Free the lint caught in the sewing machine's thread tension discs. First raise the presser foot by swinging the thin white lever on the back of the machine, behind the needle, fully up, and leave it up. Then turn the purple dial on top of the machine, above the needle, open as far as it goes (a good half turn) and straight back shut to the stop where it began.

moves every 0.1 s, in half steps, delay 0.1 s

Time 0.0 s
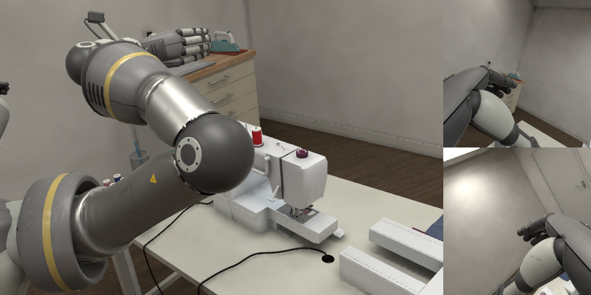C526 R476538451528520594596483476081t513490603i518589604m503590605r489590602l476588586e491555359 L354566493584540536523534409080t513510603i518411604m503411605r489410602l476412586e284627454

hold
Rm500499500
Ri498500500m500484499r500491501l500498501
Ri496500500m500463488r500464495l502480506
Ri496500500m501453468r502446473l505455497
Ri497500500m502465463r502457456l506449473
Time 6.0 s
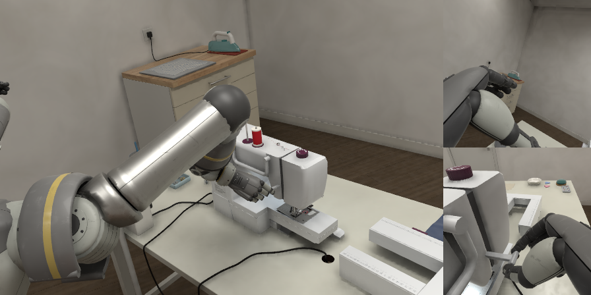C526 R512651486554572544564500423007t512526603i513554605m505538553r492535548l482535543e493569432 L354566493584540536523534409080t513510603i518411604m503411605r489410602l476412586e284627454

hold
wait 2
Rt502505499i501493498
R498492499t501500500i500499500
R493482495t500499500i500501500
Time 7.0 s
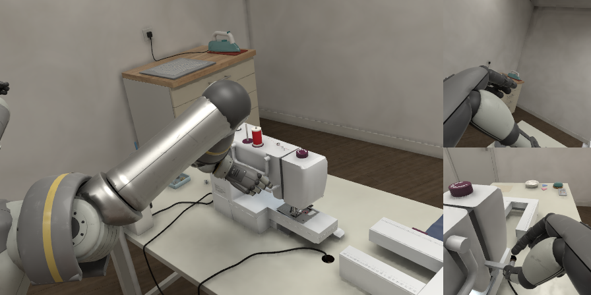C526 R511640484553574541561501421009t512525604i513556605m505537552r492536547l482535543e494563425 L354566493584540536523534409080t513510603i518411604m503411605r489410602l476412586e284627454

R538402498488526524500t501488501i500510500r500499505l500498504
R563418511485528524500t501487501i500511500m500500505l500499502
R581440524485530524500m500500505r500500502l500500501
R584474530487528522500r500500502l500500501
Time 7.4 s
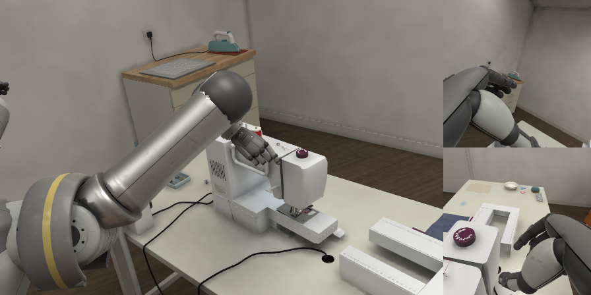C526 R521621484546586524544502410028t513512605i513567605m505536559r492534552l482533546e493559423 L354566493584540536523534409080t513510603i518411604m503411605r489410602l476412586e284627454

R580502532491524520500m500500503
R564516528494516513500r500500502l500500501
R539522521497508505500r500500502l501500501
R517516510499502502500l501500501
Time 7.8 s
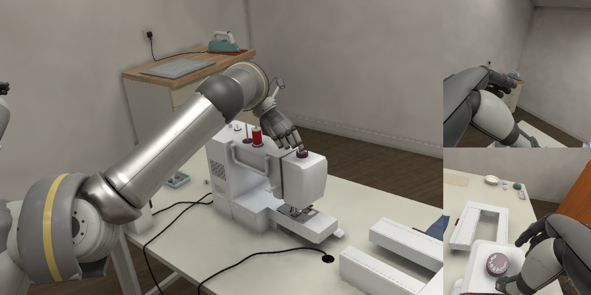C526 R536622490536593511529500404032t513509605i513570605m505536562r492534554l482533548e490566435 L354566493584540536523534409080t513510603i518411604m503411605r489410602l476412586e284627454

Rl500500501
Rl500500502
hold
Ri500499500
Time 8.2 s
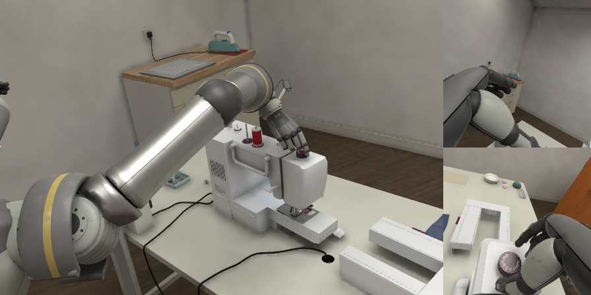C526 R537624490536593511529500404032t513508605i513570605m505536562r492534555l482533549e490567436 L354566493584540536523534409080t513510603i518411604m503411605r489410602l476412586e284627454

R502506501t500504500i500496500
R501514498t500507500i500492500
R501516498t500510500i500490500
R501512498t500511500i500490500
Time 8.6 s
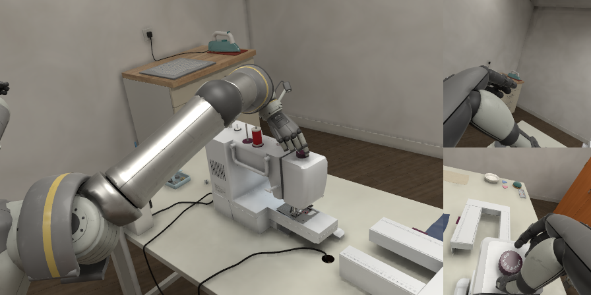C526 R537626490536593511529500404025t513513605i513564605m505536562r492534555l482533550e490568436 L354566493584540536523534409080t513510603i518411604m503411605r489410602l476412586e284627454

R500506500t500503500i500498500
Rt500506498i500493498m500500498r500500499l500500499
Rt501512496i502487496m500500497r500500497l500500498
Rt501515496i502484496l501500498
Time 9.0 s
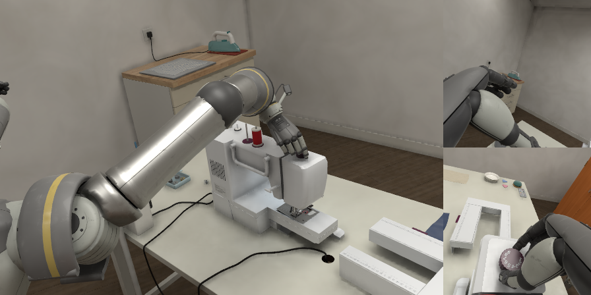C526 R537627490536593511529500404017t513519604i513559605m505536561r492534555l482533549e490568436 L354566493584540536523534409080t513510603i518411604m503411605r489410602l476412586e284627454

Rt501516496i502483496m500500497l501500498
R500500500500488503500m500500497r500500498l501500498
R503500500499472504500i502483495r500500498
R504500498497452508500m500500497r500500498l500500498e525492454
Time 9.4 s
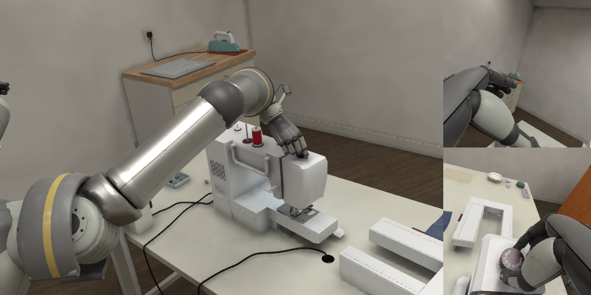C526 R537627490533593514538500407015t513520604i513559605m505536557r492534551l483533547e492567433 L354566493584540536523534409080t513510603i518411604m503411605r489410602l476412586e284627454

R504500498493434510500
R504500498492424511500m500500497r500500498l500500498
R503500500490422510500
R504500501489422509500
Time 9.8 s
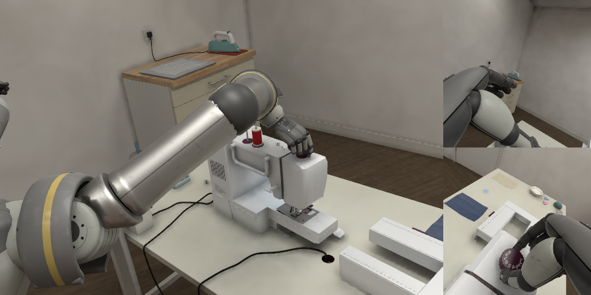C526 R537627490516596521580500440015t513520604i513558605m505536554r492534549l482533545e499566419 L354566493584540536523534409080t513510603i518411604m503411605r489410602l476412586e284627454

R503500502485422507500m500501499r499501498l500501499e531524439
R503500502485422504500
R502500501486424502500
R502500501486424500500
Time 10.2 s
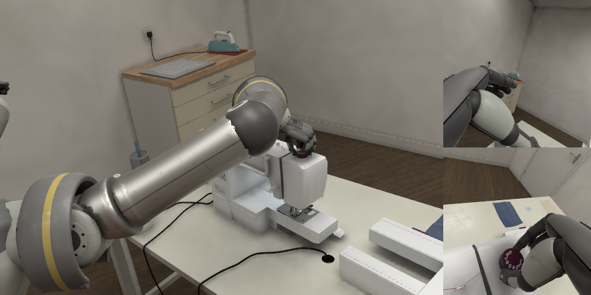C526 R537627490501599515600500494016t513520604i513558605m505537553r491535548l482534544e505572406 L354566493584540536523534409080t513510603i518411604m503411605r489410602l476412586e284627454

R500500503486422500500
R500500503485422497500
R500500503487422494500
R499500502487422491500
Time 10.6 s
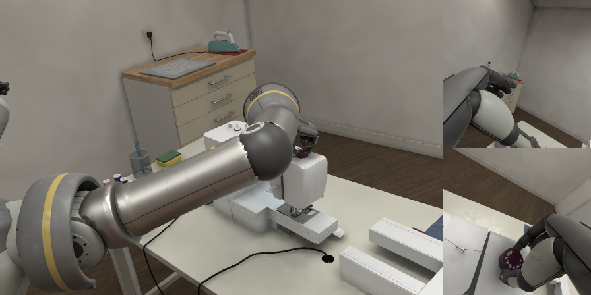C526 R537627490498600504586500550016t513519604i513558605m505537553r491535548l482534544e508578397 L354566493584540536523534409080t513510603i518411604m503411605r489410602l476412586e284627454

R499500502485424487500
R499500502488436486500
R497500500491452489500
R500500500495470494500
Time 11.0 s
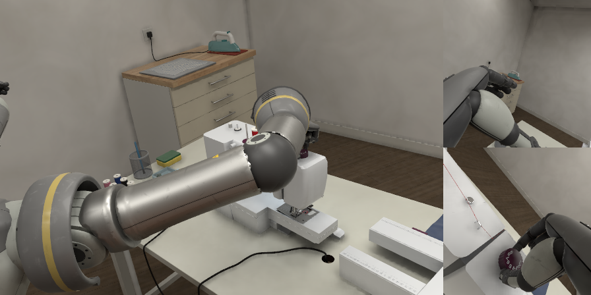C526 R537627490507600496554499584016t513519604i513558605m505537553r491535548l482534544e509580394 L354566493584540536523534409080t513510603i518411604m503411605r489410602l476412586e284627454

R500500500
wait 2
Rt499511498i501489498r500501500
R500498500t500503500i500497500r500501500
Rt500499500i500501500r500499500
R500496500500504500500r500499500
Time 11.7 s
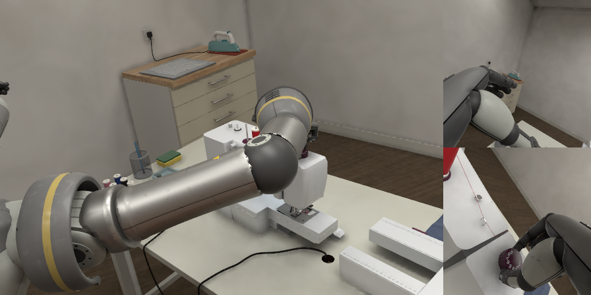C526 R537627490508600496549500587017t514518605i512559605m505537553r491535548l482534544e509580394 L354566493584540536523534409080t513510603i518411604m503411605r489410602l476412586e284627454

R501496498502520504500t500499500i500501500
R501496498506540509500i500501500
R501498498511562513500t500497500i500503500
R502500497515582513500t500495500i500506500m500499503r500500502l500500501
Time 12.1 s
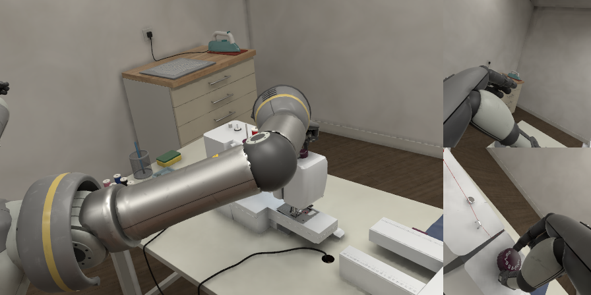C526 R537626490503600498567500575020t514517605i513561605m505537553r491534548l482534544e508578396 L354566493584540536523534409080t513510603i518411604m503411605r489410602l476412586e284627454

R502500497516590512500t499495500i500505500m500500505r500499503l500499504
R501500498517592507500m500500505r500499503
R498500499518594503500m500500505r500500505
R497500498517594500500m500500504
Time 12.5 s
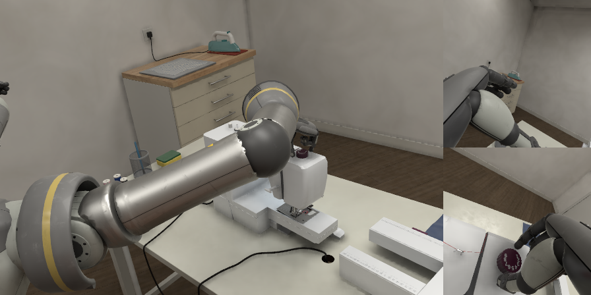C526 R538626490498599511599500517027t513512605i513566605m505537558r492533551l482533547e505572403 L354566493584540536523534409080t513510603i518411604m503411605r489410602l476412586e284627454

R497500498518594498500m500500503l500500501
R498500499518592496500m500500502r500500502l500500501
R497500500516592492500l500500501
R494500501514590490500l501500501
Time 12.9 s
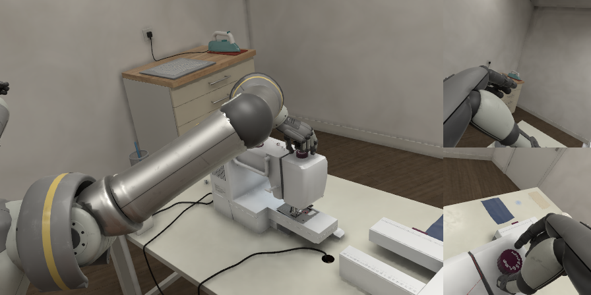C526 R537626490512597521586500449027t513512605i513566605m505537562r492534555l482533548e499566418 L354566493584540536523534409080t513510603i518411604m503411605r489410602l476412586e284627454

R494502501511574491500l501500501
R497502500507552493500
R500500500502526497500l500500501e490506525
hold
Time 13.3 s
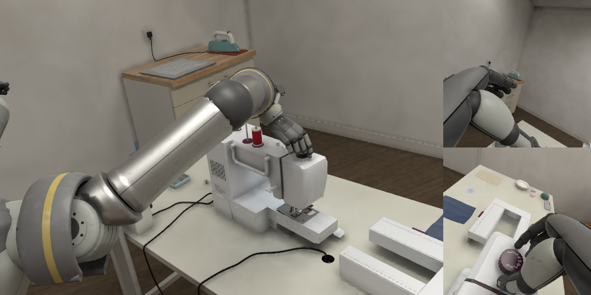C526 R537626490528594518552500415027t513512605i513566605m505537562r492533555l482533549e494566429 L354566493584540536523534409080t513510603i518411604m503411605r489410602l476412586e284627454

R500500500500502500500
hold
hold
Rt500502500i500498500
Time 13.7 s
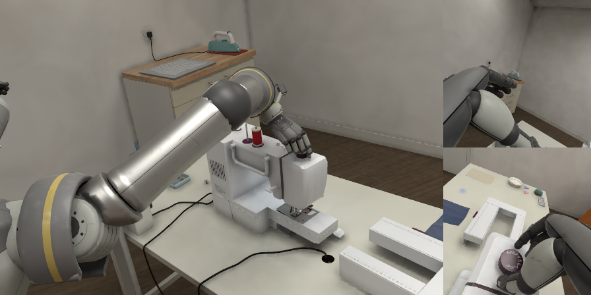C526 R537626490528594517551500414027t513512605i513566605m505537562r492533555l482533550e494566429 L354566493584540536523534409080t513510603i518411604m503411605r489410602l476412586e284627454

R502502501t500505500i500495500
R500504500t500509500i500492500
R500504500t500510500i500495500
Rt500504500i500495500
R500502500500496500500
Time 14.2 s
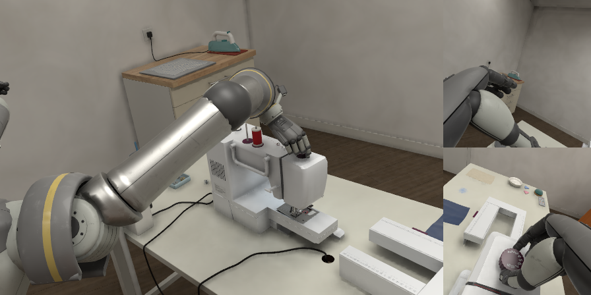C526 R537627490528594517551500414017t513519605i513561606m505537562r492533555l482533550e494566429 L354566493584540536523534409080t513510603i518411604m503411605r489410602l476412586e284627454

R501502498498482503500t500508498i501490498m500500499r500501499l500500499
R503502500495462507500t501515496i502484496m500500497r500500497l501500498
R504502498493440507500t501518495i503482495
R506500499489424509500t501518495i503481495m500500497l501500498e536514432
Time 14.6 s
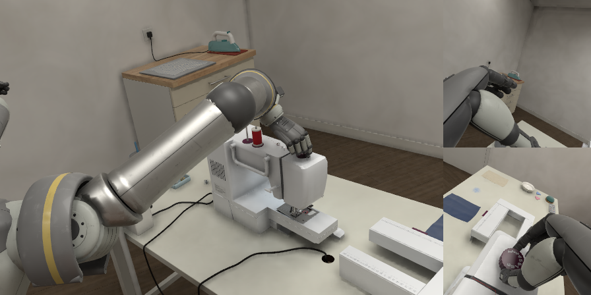C526 R537627490520596520572500431016t513520604i513559605m506537560r492534553l482533548e497566422 L354566493584540536523534409080t513510603i518411604m503411605r489410602l476412586e284627454

R504500501487418508500m500500497r500500498l500500498
R504500501487416508500r500500498
R503500502485414504500m500500497r500500498l500500498
R503502502484414501500
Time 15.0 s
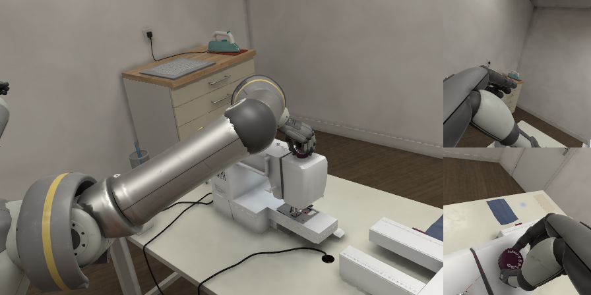C526 R537627490502599517599500487016t513520604i513558606m506537557r492533551l482533546e504571407 L354566493584540536523534409080t513510603i518411604m503411605r489410602l476412586e284627454

R500502503484416498500t501519495m500500498r500500498l500501498
R500502503483416496500m500500498r500500498
R500502503485416494500
R499502502486416492500
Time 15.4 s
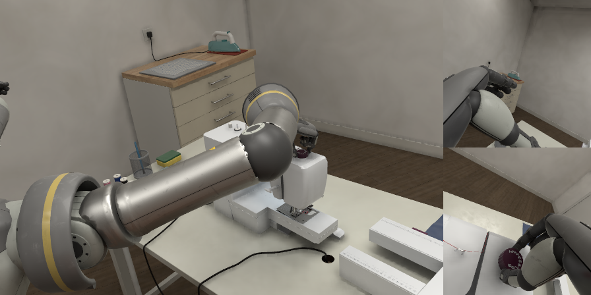C526 R537627490498600504588500548015t513520605i513558606m506537554r492533549l482534544e508579397 L354566493584540536523534409080t513510603i518411604m503411605r489410602l476412586e284627454

R499502502485422490500i502482494m500501499r500501499l500501499
R499502502488432486500
R499502502491450489500
R500500500494470491500
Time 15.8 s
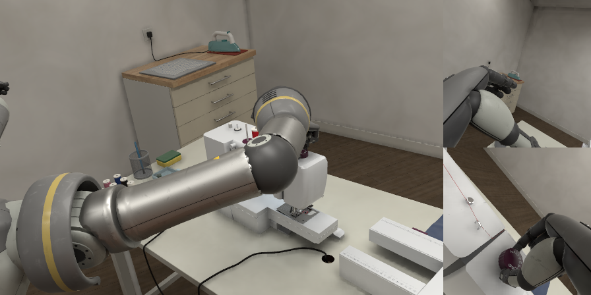C526 R537627490506600496554500584016t514520605i512558605m506538553r492534548l482535543e509581394 L354566493584540536523534409080t513510603i518411604m503411605r489410602l476412586e284627454

R500502500496486495500r500501499
hold
hold
R501500498502516504500t497518495r499501499
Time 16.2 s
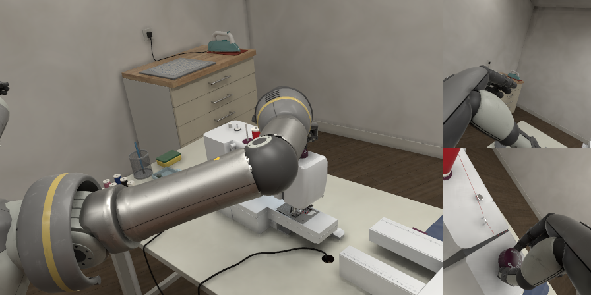C526 R537627490509600495548500588016t516520605i512558605m506538553r492535547l482535543e509581394 L354566493584540536523534409080t513510603i518411604m503411605r489410602l476412586e284627454

R501500498506536509500
R503502500509554511500
R504502498512568514500t498515496i502484496
R502502497515576510500t500515496
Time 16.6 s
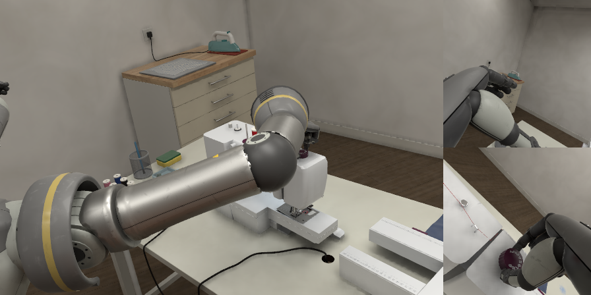C526 R537627490499600501577500564016t512520604i513559605m506538553r491536547l482535543e508579396 L354566493584540536523534409080t513510603i518411604m503411605r489410602l476412586e284627454

R502502497513580506500t501517495i502483495
R501502496513580506500t501518495i502481494
R500502497514578505500
R500502497514578500500
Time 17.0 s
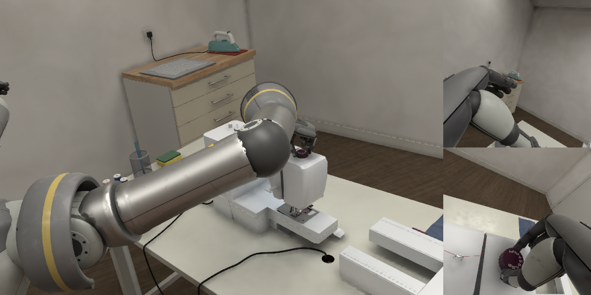C526 R537627490499599512600500510016t512520604i512558605m506538553r491536547l482535543e506574403 L354566493584540536523534409080t513510603i518411604m503411605r489410602l476412586e284627454

R498502496514578498500
R497502498514578498500
R497502498515578496500
R497502498513578492500
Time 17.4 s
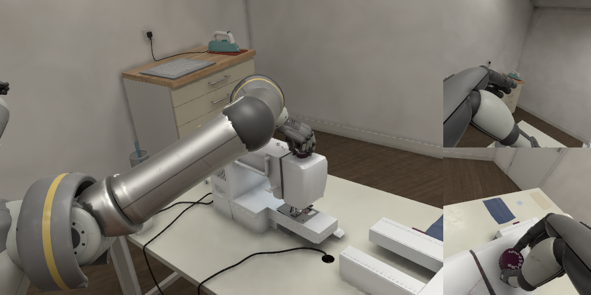C526 R537627490511597521588500453016t513520604i512558605m506538553r491536547l482535543e501568415 L354566493584540536523534409080t513510603i518411604m503411605r489410602l476412586e284627454

R496502499511578491500
R496502502510578490500
R496502502510576490500
R496502502507562490500e474516557
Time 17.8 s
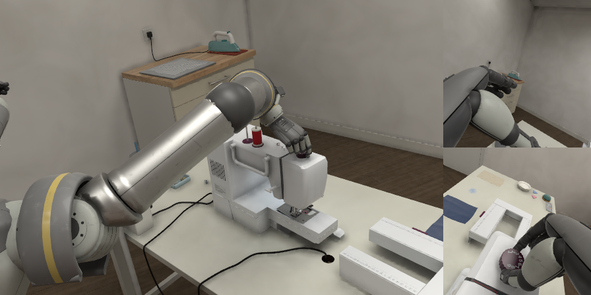C526 R537627490530594516547500412016t512520604i512558605m506538553r491536547l482535543e494567430 L354566493584540536523534409080t513510603i518411604m503411605r489410602l476412586e284627454

R496502502503544492500
R499500502502522497500
hold
hold
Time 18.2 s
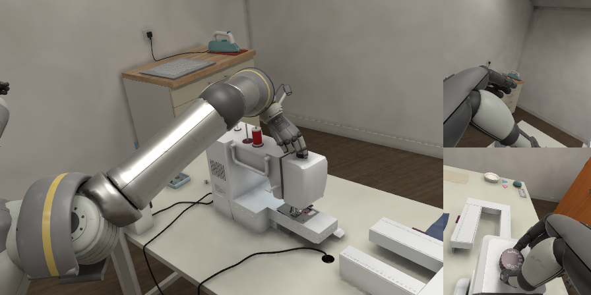C526 R537627490536593511528500404016t512520604i512558605m506538553r491536547l482535543e491569436 L354566493584540536523534409080t513510603i518411604m503411605r489410602l476412586e284627454

Rt500514497i502486497
Rt500505499i501495499
R500498500t500499500i500501500
R500496500499496502500
R503496500499478504500t500499500
R503494500497456508500i500501500
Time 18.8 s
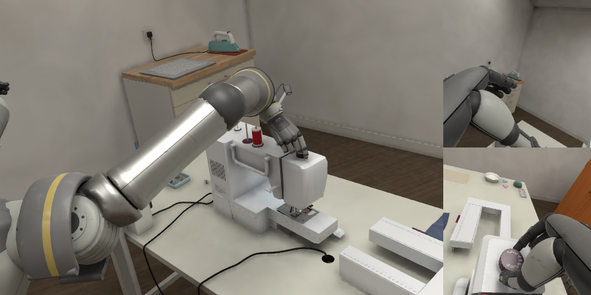C526 R537627490534593512535500406019t512518605i512561605m506538553r491536547l482535543e492568434 L354566493584540536523534409080t513510603i518411604m503411605r489410602l476412586e284627454

R505494496495432511500t500497500i500502500
R504498498491412513500t500493500i500507500m500499503r500500501l500500501e542498417
R504500498486404512500t500494500i500506500m500500505r500499503l501498503
R504500501486402510500t500497500m500500505r501497504l501498505
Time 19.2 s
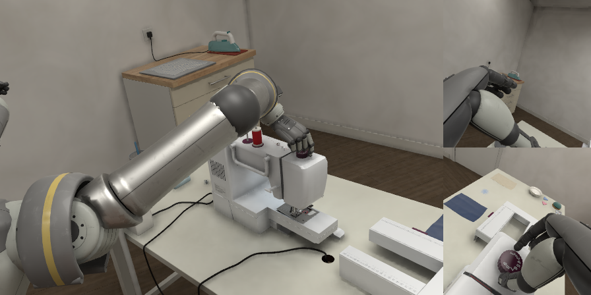C526 R537626490515597520582500442027t512512605i512566605m506537556r491535548l482534544e500567418 L354566493584540536523534409080t513510603i518411604m503411605r489410602l476412586e284627454

R503498502483402507500m500500505r500499505l500499502
R503500502482402504500m500499504l500500501
R503500502483402500500m500499503r500500502l500500501
R500502503482402497500m500500502r500500502e524552446
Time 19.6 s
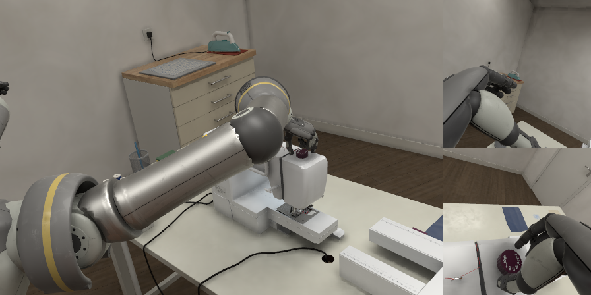C526 R538626490498599512599500513028t512512605i512567605m506536561r491534553l482533547e506575402 L354566493584540536523534409080t513510603i518411604m503411605r489410602l476412586e284627454

R499500504481402492500
R500500503483404490500r500500502l500500501
R499500502485422490500l500500501
R499500502491446489500l501500501
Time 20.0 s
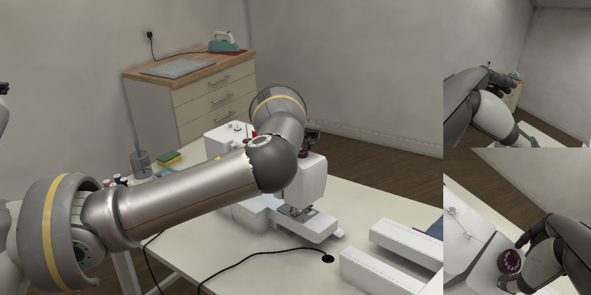C526 R537626490501600499569500572028t512512605i512567605m506537562r492534555l482533549e509581395 L354566493584540536523534409080t513510603i518411604m503411605r489410602l476412586e284627454

R500500500495472494500l501500501
hold
Rl500500501
R500502500500500500500
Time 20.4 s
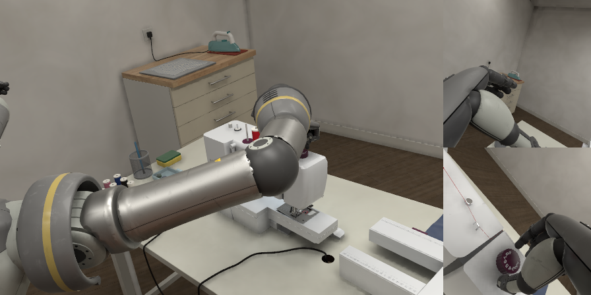C526 R537626490504600497560500580028t512512605i512567605m506537562r492534555l482533550e509581395 L354566493584540536523534409080t513510603i518411604m503411605r489410602l476412586e284627454

hold
Rt500502500i500498500
Rt500505500i500494500
R500502500t500509500i500491500
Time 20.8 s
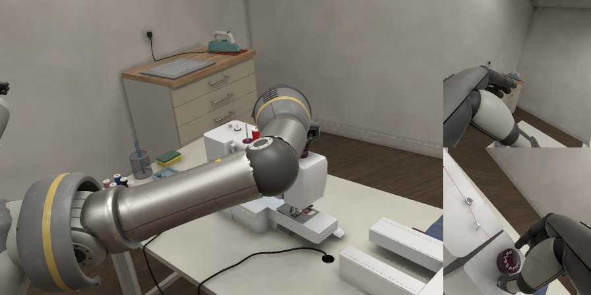C526 R537626490504600497560500580025t512513605i512565605m506537562r492534555l482533550e509581395 L354566493584540536523534409080t513510603i518411604m503411605r489410602l476412586e284627454

R500504500t500507500i501494500
R500504500i500494500
R500504500i501496499
R500504500500502500500t501510498i501489498m500500498r500500498l500500499
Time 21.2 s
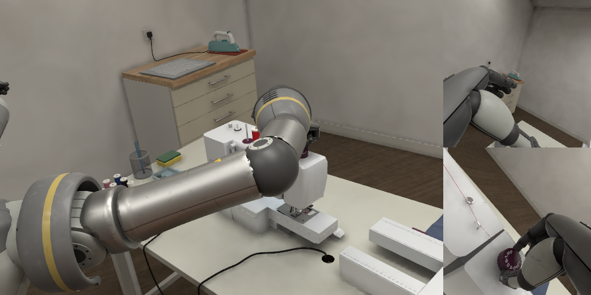C526 R537626490504600497560500580018t512518605i512560606m506537562r492534555l482533550e509582395 L354566493584540536523534409080t513510603i518411604m503411605r489410602l476412586e284627454

R500504500502516504500t502516495i503483495m500500497l501500498
R500502500507534507500t502518495i503482495r500500497
R500502500510554510500t503519495i503481495m500500497l501500498
R501502498511570508500r500500498l501500498
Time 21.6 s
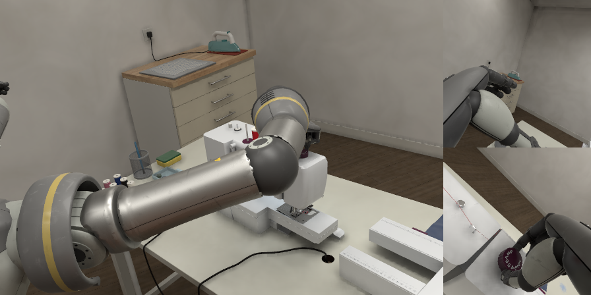C526 R537627490500600501577500564016t511519604i514558605m506537559r492534553l483533548e509581396 L354566493584540536523534409080t513510603i518411604m503411605r489410602l476412586e284627454

R498502499511576508500m500500497r500500498l500500498
R498502499513578506500r500500498l500500498
R498502499515580503500
R498502499516580502500t505518495m500500498r500500498l500500498
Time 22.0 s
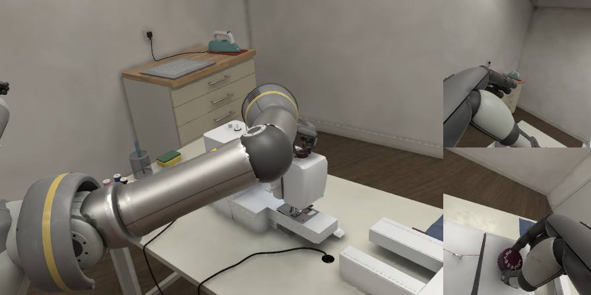C526 R537627490499599512599500511016t511520604i514558606m506537556r492533550l482533546e507576403 L354566493584540536523534409080t513510603i518411604m503411605r489410602l476412586e284627454

R497502500516578499500
R497502500514578498500
R497502500513578495500m500501498r500501499l500501499
R496502502512578494500
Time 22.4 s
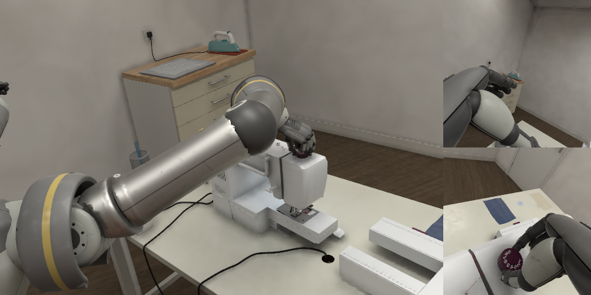C526 R537627490511597520589500454016t511519604i514558606m506537554r492534549l482533544e502569414 L354566493584540536523534409080t513510603i518411604m503411605r489410602l476412586e284627454

R496502502513580492500
R497502505511578491500t505519495r500501499l500501499e469498568
R497502505508572489500
R498502506505564489500
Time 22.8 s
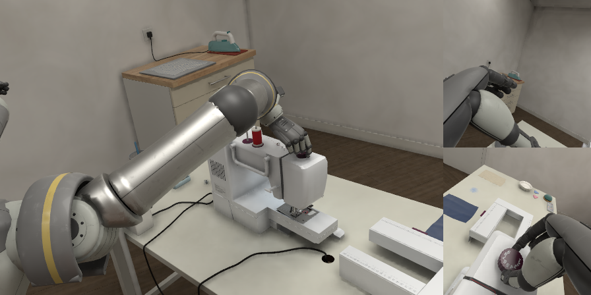C526 R537627490529594517550500413016t512519604i514558606m506538553r492535548l482535543e495568429 L354566493584540536523534409080t513510603i518411604m503411605r489410602l476412586e284627454

R499502504503548492500
R500502503503530495500t506519495r499501499
hold
R502502501500504500500
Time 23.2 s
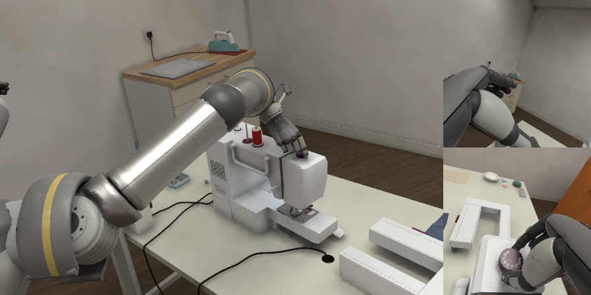C526 R537627490536593510527500404016t511520604i514558606m506538553r491536547l482535543e491569436 L354566493584540536523534409080t513510603i518411604m503411605r489410602l476412586e284627454

Rt508519495i501482494
hold
R502502501t507514497i501486496
R502500501t502505499i501495499
Rt499500500i501500500
R502498501t500499500i501500500
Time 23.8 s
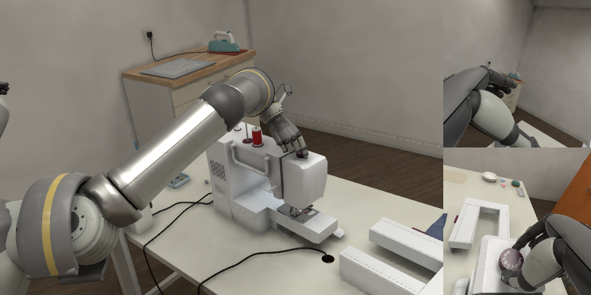C526 R537627490536593510527500404017t511519604i514560606m506538553r491536547l482535543e491570436 L354566493584540536523534409080t513510603i518411604m503411605r489410602l476412586e284627454

R500496500t500499500i500501500
R498486499t501499500
R495472497501496498500t500497500i500503500
R482454484503482485500t501494500i500506500m500499503r500500501l500499502
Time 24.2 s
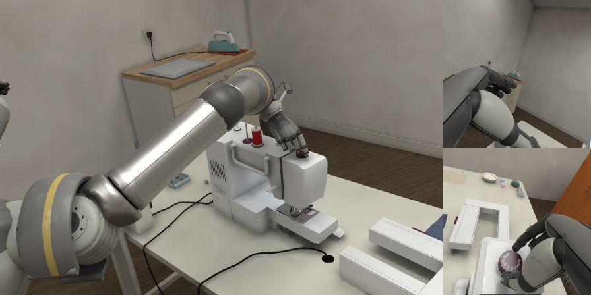C526 R537624490536593511528500404020t511517604i514561606m506538553r491536547l482535543e491568435 L354566493584540536523534409080t513510603i518411604m503411605r489410602l476412586e284627454

R468446470504466473500t501491500i499509500m500500505r500499503l500499503e526456418
R456450459506456467500t502490500i499510500m500500505r501497504l501498504e528458402
R449464454508454464500t501489500i499510499m500500505r500499505l501499504e513452406
R443478449507452463500t501489500i500510499m500499504e506458409
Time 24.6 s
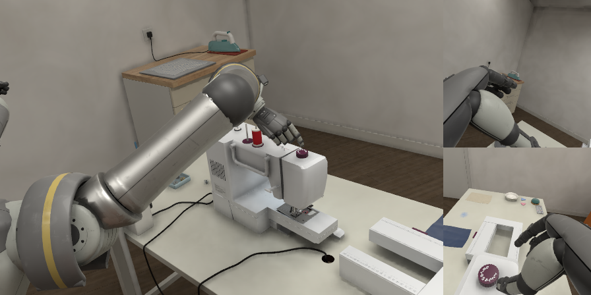C526 R528613482551581529555495416037t512506605i513573606m506537559r492533551l482533547e496558415 L354566493584540536523534409080t513510603i518411604m503411605r489410602l476412586e284627454

R439484444506448460500t500489500i499511500m500499504r500500502l500500503
R445490449506454467500t500492500r500500502
R459494461505468476500i500504500
R475500480502482487500r500500502
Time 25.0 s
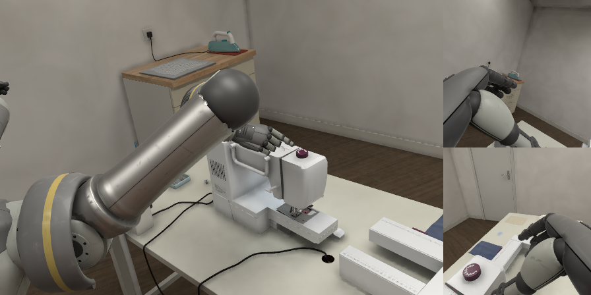C526 R517610472556566550576482438053t512495605i512584605m506536562r492534554l482533550e496553399 L354566493584540536523535409080t513510603i518411604m503411605r489410602l476412586e284627454

R489502495499492494500
hold
hold
hold
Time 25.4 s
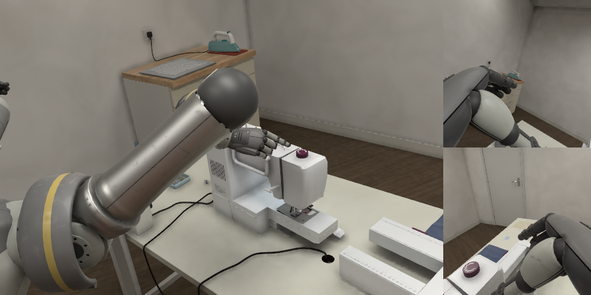C526 R516610472556564552578480440054t512494605i513584605m506536562r492534555l482533550e496552398 L354566493584540536523534409080t513510603i518411604m503411605r489410602l476412586e284627454

R500500500
hold
hold
hold
